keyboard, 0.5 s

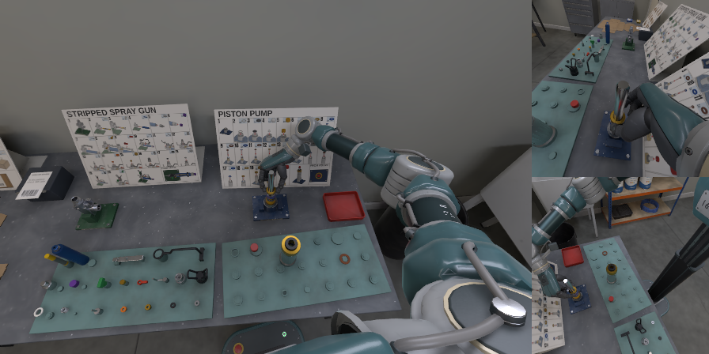R 15 652 407, -5 86 -50, -99 1 12, 16, tips 15 25 125, 15 68 126, 7 44 69, -10 41 61, -22 40 56. Base. Head -15 55. Camera 782, 0 82 57, 100 0 0

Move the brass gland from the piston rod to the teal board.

> a1 r59 x15
